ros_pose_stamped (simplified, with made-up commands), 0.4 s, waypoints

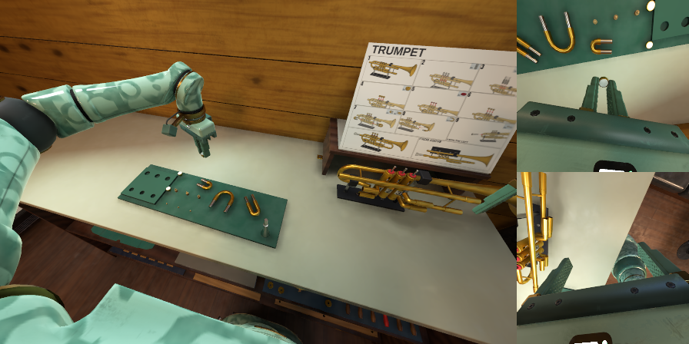R 360 -360 240, -1 0 -100, -87 -50 1, 110. L 519 301 140, 0 0 -100, 43 90 0, 15. Base. Head 15 48. Camera 145 20 524, 65 17 -74, 26 -97 0
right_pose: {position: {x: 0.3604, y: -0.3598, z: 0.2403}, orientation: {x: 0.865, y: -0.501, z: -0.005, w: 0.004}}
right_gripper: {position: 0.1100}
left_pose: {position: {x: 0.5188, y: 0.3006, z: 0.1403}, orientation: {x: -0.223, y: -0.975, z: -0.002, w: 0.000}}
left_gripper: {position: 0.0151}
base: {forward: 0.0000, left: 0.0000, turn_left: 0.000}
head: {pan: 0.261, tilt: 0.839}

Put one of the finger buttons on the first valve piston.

right_pose: {position: {x: 0.3604, y: -0.3601, z: 0.2403}, orientation: {x: 0.865, y: -0.501, z: -0.005, w: 0.003}}
left_pose: {position: {x: 0.5242, y: 0.1600, z: 0.1935}, orientation: {x: -0.338, y: -0.941, z: 0.000, w: 0.003}}
left_gripper: {position: 0.0092}
base: {forward: 0.0000, left: 0.0002, turn_left: 0.000}
head: {pan: 0.258, tilt: 0.839}
